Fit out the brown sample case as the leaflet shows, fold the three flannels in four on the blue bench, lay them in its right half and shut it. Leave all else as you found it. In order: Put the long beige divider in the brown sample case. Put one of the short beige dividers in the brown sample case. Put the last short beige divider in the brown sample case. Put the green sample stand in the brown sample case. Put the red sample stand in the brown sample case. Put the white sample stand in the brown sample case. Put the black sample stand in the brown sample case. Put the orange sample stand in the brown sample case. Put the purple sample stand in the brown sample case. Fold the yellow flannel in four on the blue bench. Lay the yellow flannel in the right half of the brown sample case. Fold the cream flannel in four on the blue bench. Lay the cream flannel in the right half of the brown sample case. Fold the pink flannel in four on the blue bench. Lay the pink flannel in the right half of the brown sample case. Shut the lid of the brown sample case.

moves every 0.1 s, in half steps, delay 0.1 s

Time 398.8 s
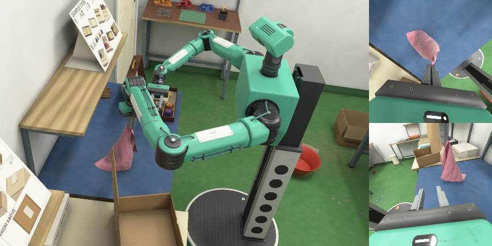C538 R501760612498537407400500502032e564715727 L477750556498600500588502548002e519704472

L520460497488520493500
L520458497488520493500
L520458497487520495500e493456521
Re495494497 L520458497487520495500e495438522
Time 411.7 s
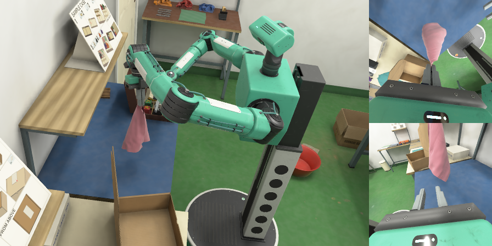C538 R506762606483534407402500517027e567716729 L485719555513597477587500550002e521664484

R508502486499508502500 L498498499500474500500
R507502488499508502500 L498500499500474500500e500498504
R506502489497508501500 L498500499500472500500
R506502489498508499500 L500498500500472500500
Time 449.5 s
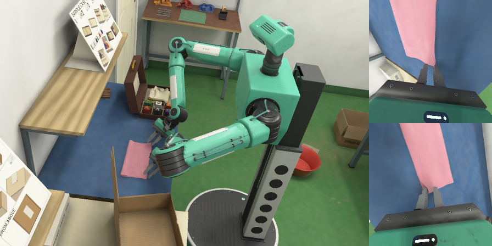C538 R499802593442580483419444518015e524709680 L499803537442578478581554478016e521712470

R523472499e499486497 L523472499
R516482500e500492500 L514482499
hold
hold
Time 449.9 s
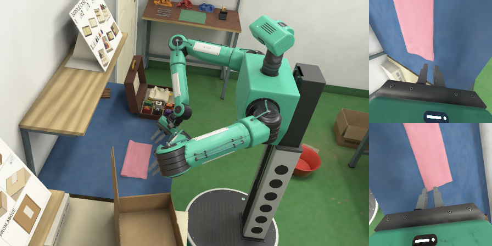C538 R502798593442579483419444518015e523706680 L502799536442578478581554478016e522710469

L502498501
R502496501500500500521 L502496501500498500516
R504490505501496498500 L502494501503494499500
R505486507502490496500 L500490500504490497500
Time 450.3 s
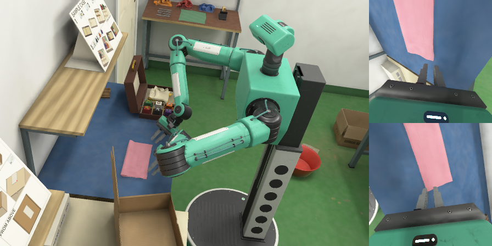C538 R502798593442580483419444518023e523706680 L502799536442578478581554478026e521710469

R508480511504484493500 L497484501506484494500
R508474515506480489500e512466532 L495478502506478492500
R509470521504478488500e520470543 L494476503509474491500e500494500
R510470524504476488500e522462539 L494478503510474490500e500488500
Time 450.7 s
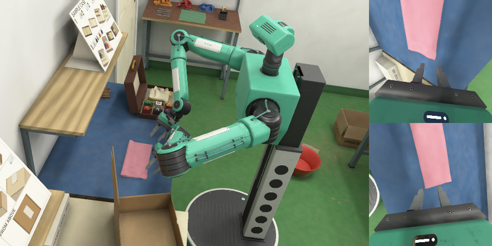C538 R503793595449584479414449505036e526699687 L501795536449582474586551492032e522709468

R510472524505476487500e521460536 L495480502510474490500e501490498
R510472524507476488500e522466535 L493480501510472490500
R512476525507474488500e521462529 L495486502508472489500
R511480526507474488500e521468525 L494488503510474490500
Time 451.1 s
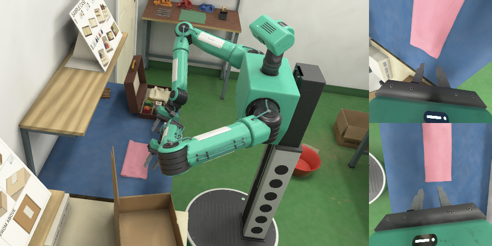C538 R505788600460588475411456490036e530693693 L500792537460587472589545511032e522707467

R510482528507476490500e522482530 L494492503511474492500
R510486528508474493500e523496533 L492498502511472492500
R509486530509472496500e521490529 L492498502512472495500
R510488533508474498500e521486525 L492500502512472495500
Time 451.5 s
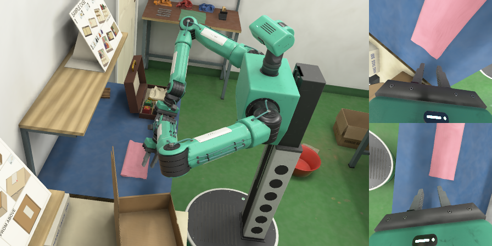C538 R507784606471592473412464470036e535688700 L498790538472592472587537533032e523708466

R510488533510474499500e521490525 L493500501514472496500
R509488534510472499500e522500526 L491502500514472496500
R506486535510472499500e522496526 L490500501513472498500
R508488536510474499500e519486519 L490500501513472498500
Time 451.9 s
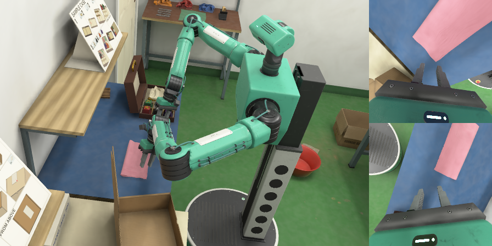C538 R508782614479594474421468448036e541686708 L495791538482595476578529556032e524710464

R510490537511474497500e520494522 L491502500514474496500
R510490537511474497500e522508526 L490502497514474496500
R509490539508474498500 L491502500512472495500
R509492539508472498500 L490502501511472497500
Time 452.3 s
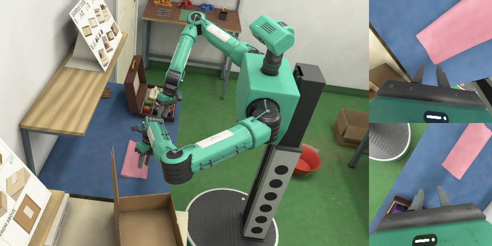C538 R510780621485596477430473433036e545685712 L493791538488598482567522571032e526712462

R508490540510472499500 L488502501513472498500
R509492541510474499500 L489504499514472496500
R509492541510474499500 L489506499514472496500
R509492543511474497500e521504520 L489506499513472498500
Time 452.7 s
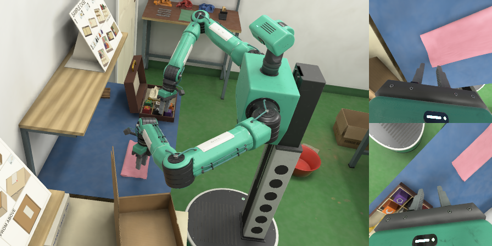C538 R511778630491598481447479418036e552683717 L490793538495599490548512587032e528715460

R508494545511474497500e523516524 L488504501513472498500
R508496548510474499500 L488506501514474496500
R508496548510472499500 L487506502514474496500
R507494547510472499500 L487508502513472498500
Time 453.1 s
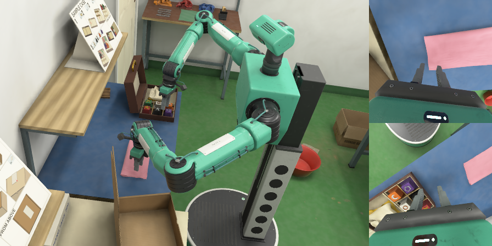C538 R513777641496599487464487408036e557685722 L487794538499600499530502595032e530717458

R506496544510476499500 L487522502508472498500
R508498540508478498500 L487532502503474499500
R506498535506482497500 L489536503502480501500
R505498525505486498500 L493532501500486500500e493510512
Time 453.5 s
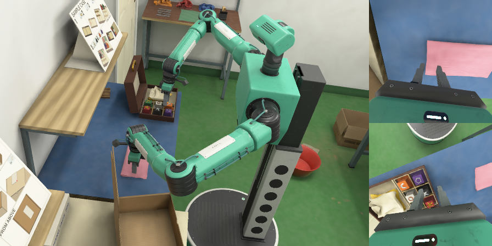C538 R514777649499600492480492402036e561685725 L484799538500600503512497599032e530720459

R504498514e504508505 L498518499500492500500e496506507
Re501510503 Le498504504
hold
hold
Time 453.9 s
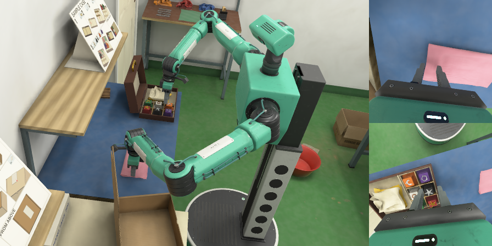C538 R514777652500600495486495401036e563686726 L483803539499600503505497600032e530722460

hold
hold
R501498498 L501498498
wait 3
L503504499
L504514500
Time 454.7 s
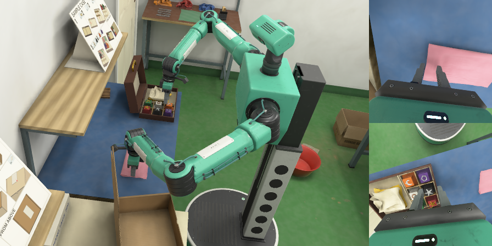C538 R514777652500600495486495401036e563686726 L483803538499600503505497600032e530722460

L504522502
L502522501
L502518501
L503516499
